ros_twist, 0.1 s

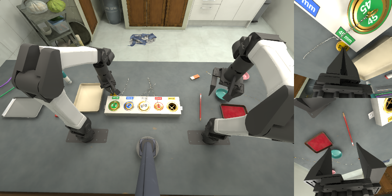R 210 -322 145, 2 1 -100, 36 93 1, 75. L 293 204 30, 1 0 -100, -50 87 0, 2. Camera -92 1 629, 51 1 -86, 2 -100 0

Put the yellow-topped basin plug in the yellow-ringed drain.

right_twist: {linear: {x: 0.000, y: 0.000, z: 0.000}, angular: {x: 0.00, y: 0.00, z: 0.00}}
right_gripper: {position: 0.075}
left_twist: {linear: {x: 0.027, y: -0.008, z: 0.112}, angular: {x: 0.01, y: 0.04, z: 0.00}}
left_gripper: {position: 0.000}
